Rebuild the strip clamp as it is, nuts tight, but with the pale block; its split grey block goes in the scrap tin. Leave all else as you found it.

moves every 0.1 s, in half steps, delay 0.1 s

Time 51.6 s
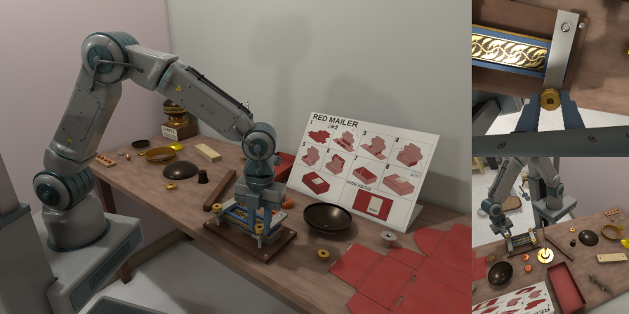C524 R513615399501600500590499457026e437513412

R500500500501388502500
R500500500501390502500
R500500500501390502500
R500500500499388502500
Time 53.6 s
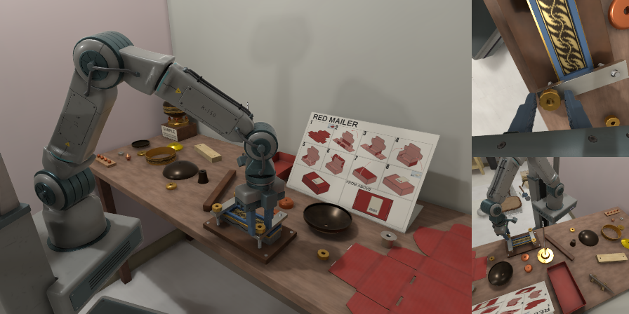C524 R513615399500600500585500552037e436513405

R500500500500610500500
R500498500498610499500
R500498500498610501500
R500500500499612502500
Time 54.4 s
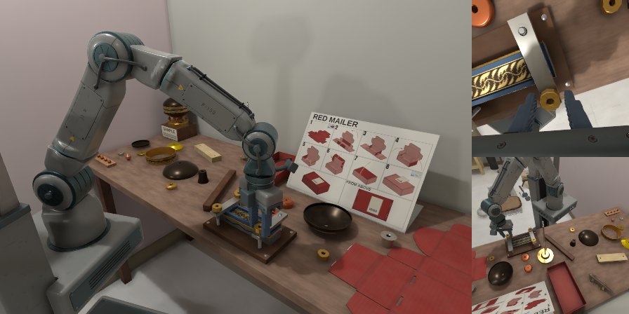C524 R513615399500600500546500411037e438513416

R500500500500610500500e505502518
R500500500500612500500
R500500500498612499500
R500500500498610499500
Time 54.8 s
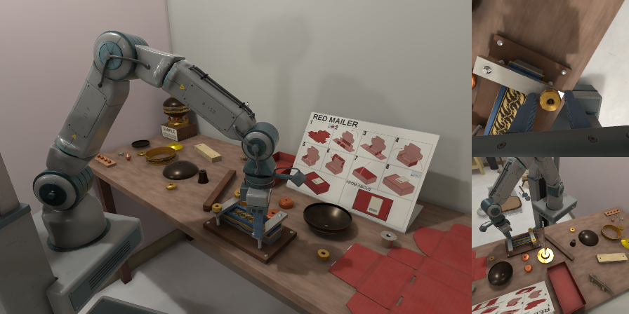C524 R513615399500600500471500404037e439513421

R500500500500610500500
R500500500500612500500
R500500500499612502500
R499500502499610502500
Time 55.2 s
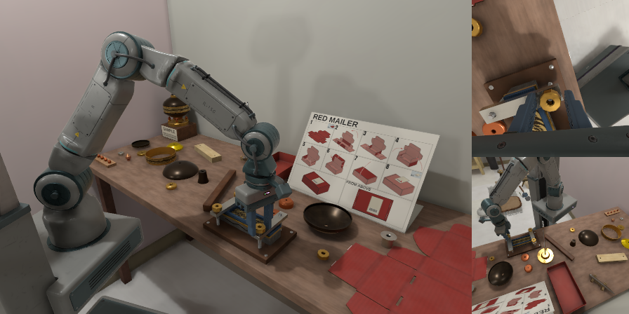C524 R513615399500600500412500452037e440514426

R500500500498610499500
R500500500498612499500
R500500500498604499500
R500500500500568500500
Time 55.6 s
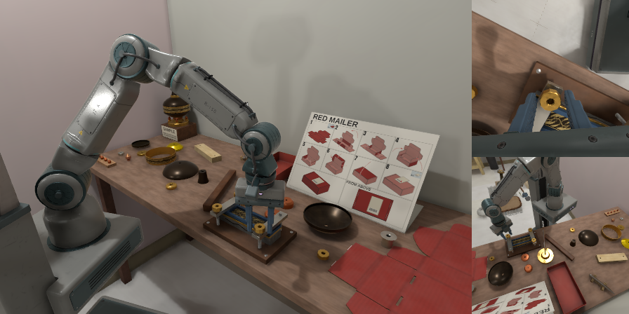C524 R513615399500600500402500518037e442516433

R500500500500528500500
hold
R500500500
hold
R500500500500500500463
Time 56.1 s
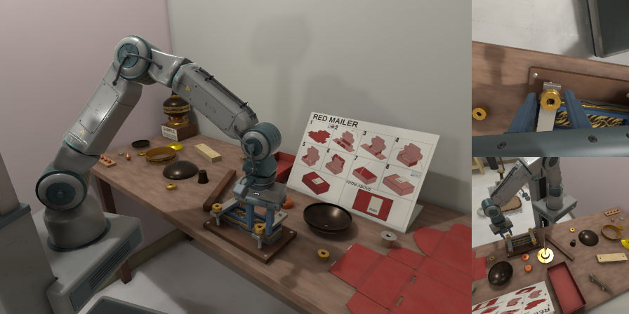C524 R513615399500600500411500546037e443517435

hold
hold
R500500500
R500500500500476500500
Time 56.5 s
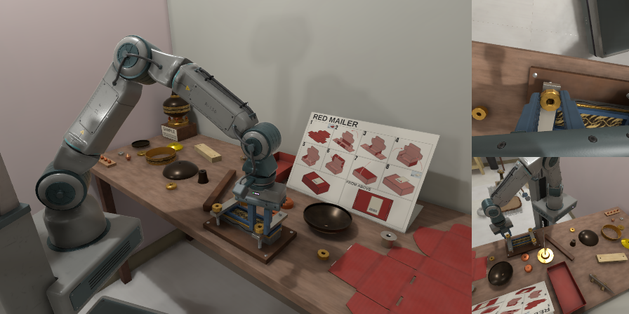C524 R513615399500600500411500546026e443517435

R500500500500436500500
R500500500500402500500
R500500500502390501500
R500500500502390501500
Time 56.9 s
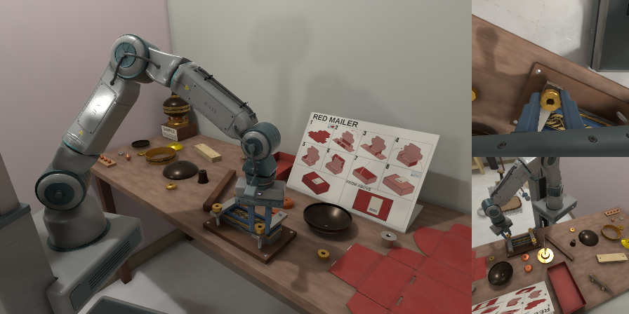C524 R513615399500600500402500520026e442516433

R500500500502390501500
R500500500502388501500
R500500500502388501500
R500500500502390501500e492494462
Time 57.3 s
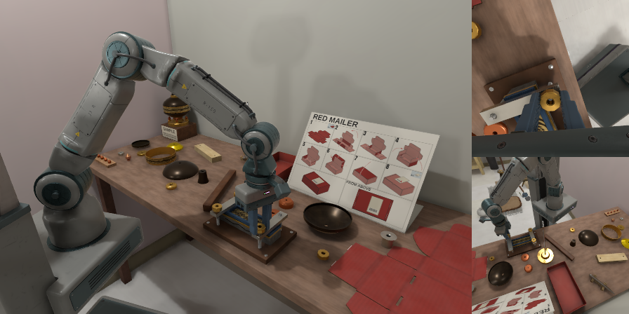C524 R513615399500600499421500438026e440514427

R500500500504390501500
R500500500503388503500
R500500500501388502500
R500500500502388501500
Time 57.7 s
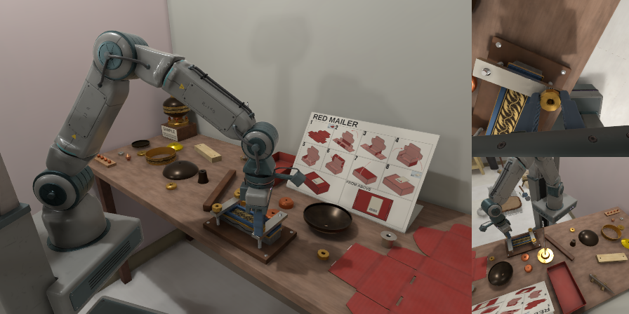C524 R513615399500600499487499401026e439513420

R500500500502390501500
R500500500501390502500
R500500500501388502500
R500500500501388502500
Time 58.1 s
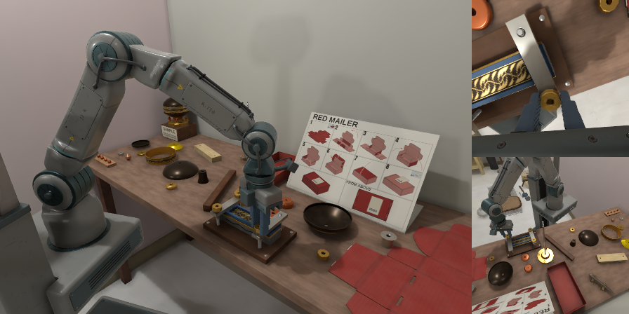C524 R513615399501600499560499420026e438513415

R500500500501388502500
R500500500501390502500
R500500500501390502500
R500500500501388502500
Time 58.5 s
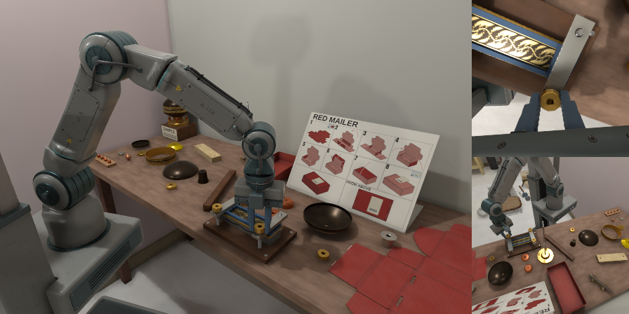C524 R513615399501600499599499484026e436513410

R500500500501388502500
R500500500501388502500
R500500500501390502500
R500500500499392502500
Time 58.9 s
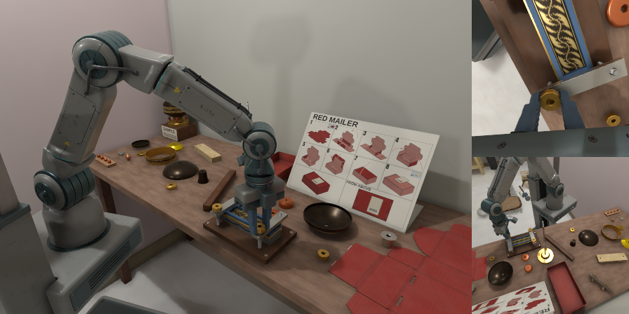C524 R513615400501600500582499558026e436513405

R500500500499398502500e499508468
R500500500499418502500
R500500500499450502500
R500500500499478502511
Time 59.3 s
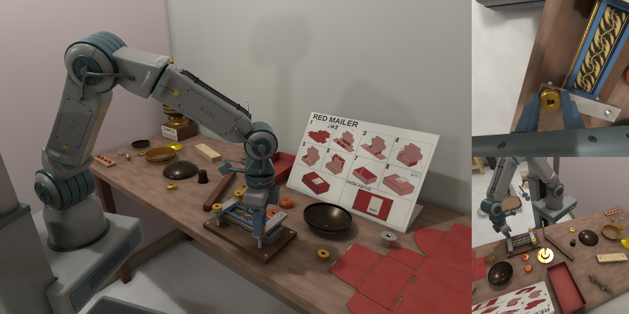C524 R513615399501600500526499596026e435514399

hold
hold
hold
R500500500500522500500
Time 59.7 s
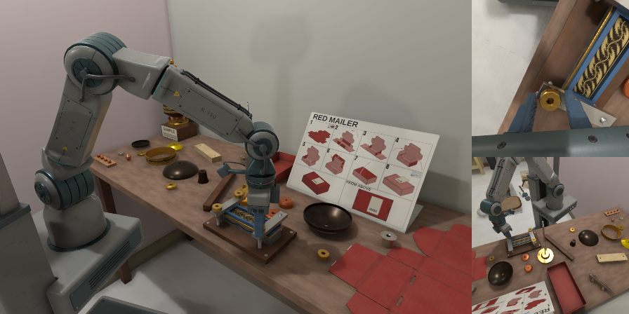C524 R513615400500600500517500599037e435515398

R500500500500564500500
R500500500498596499500
R500500500498610499500
R500500500500612500500
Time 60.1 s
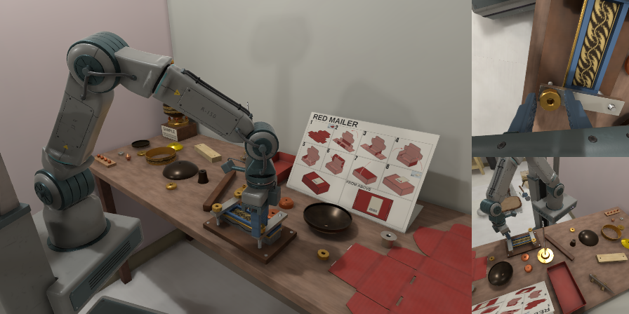C524 R513615399500600500551500586037e435514401

R500500500500612500500
R500500500499610502500
R499500502498610501500
R500500500498612499500
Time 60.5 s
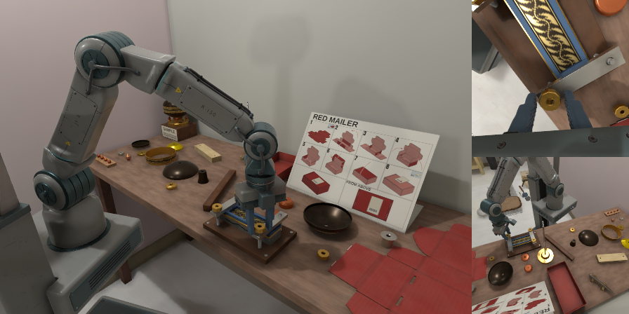C524 R513615399500600500594500535037e437513407

R500498500498612499500
R498498499500610500500
R500500500500610500500
R500500500498612499500
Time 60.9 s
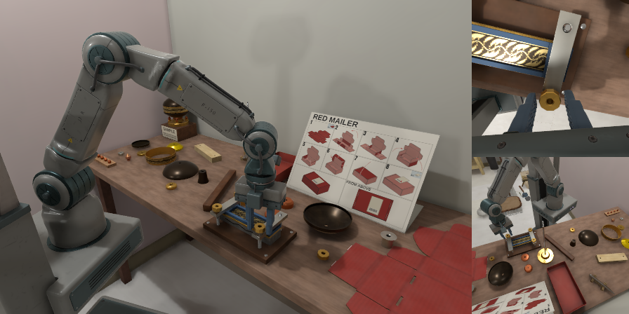C524 R513615399500600500587500451037e437513413

R500500500498612499500
R500500500500610500500e505502518
R498500499500610500500
R500500500500612500500
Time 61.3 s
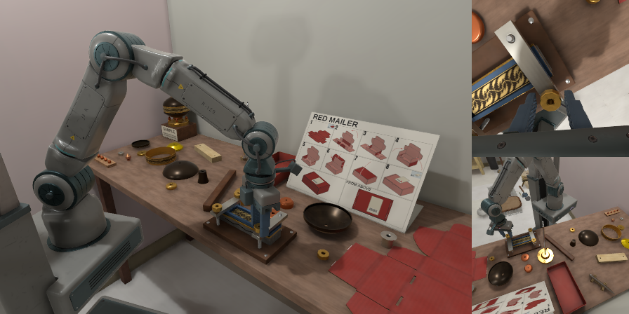C524 R513615400500600500528500404037e438513418

R499500502500612500500
R500500500500610500500
R500500500499610502500
R500500500498612501500
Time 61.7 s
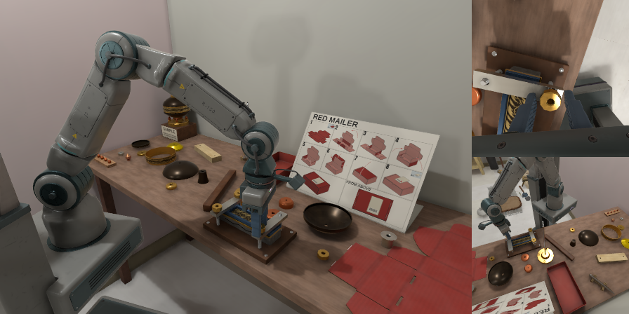C524 R513615399500600500453500412037e439514423

R500500500498612499500
R498500499498610499500
R500500500500610500500
R500500500500610500500
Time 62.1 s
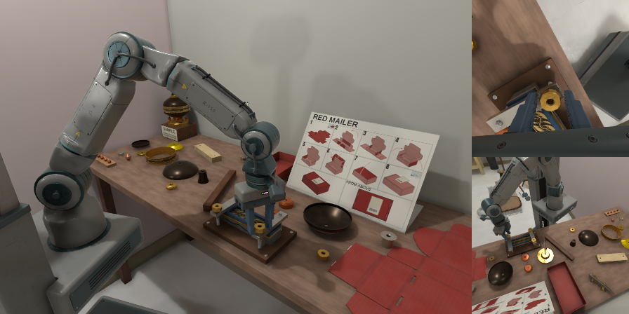C524 R513615399500600500405500470037e441515429

R500500500500612500500
R498500499498588499500
R500500500498548499500e502504507
R500500500500514500500
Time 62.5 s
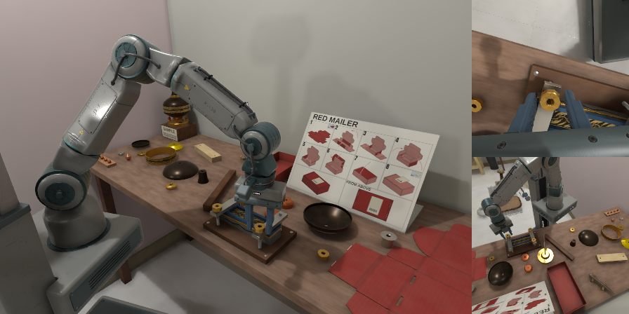C524 R513615399500600500409500541037e443517435

hold
hold
R500500500500498500463
hold
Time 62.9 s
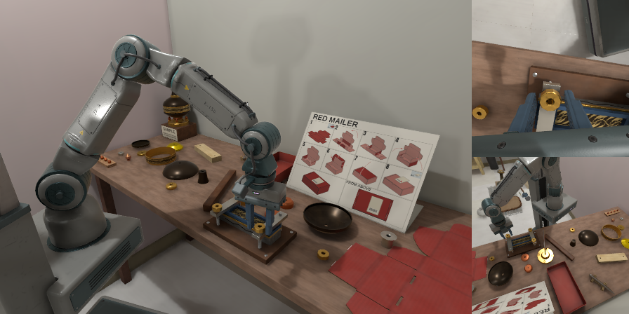C524 R513615400500600500411500547037e442517434

hold
hold
R500500500500494500500
R500500500500460500500
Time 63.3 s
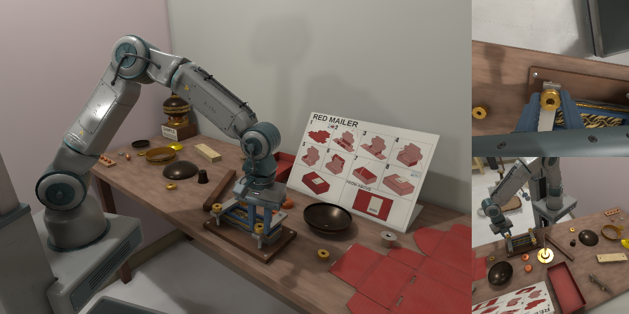C524 R513615399500600500411500546026e442517434

R500500500500420500500
R500500500500396500500
R500500500500392500500
R500500500502392501500
